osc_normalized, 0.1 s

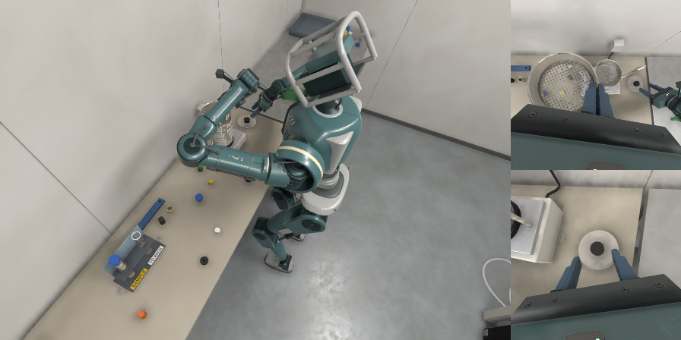R 423 -296 88, 53 21 -82, 35 -94 -2, 56. L 410 23 377, 55 -14 -82, -25 -97 0, 3. Base. Camera -27 731 1085, 22 -55 -81, -90 -43 4

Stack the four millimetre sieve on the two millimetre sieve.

[0.000, 0.000, 0.000, 0.000, 0.000, 0.000, -0.02, -0.018, -0.127, -0.073, 0.002, 0.002, -0.072, 1.00, 0.000, 0.000, 0.000]
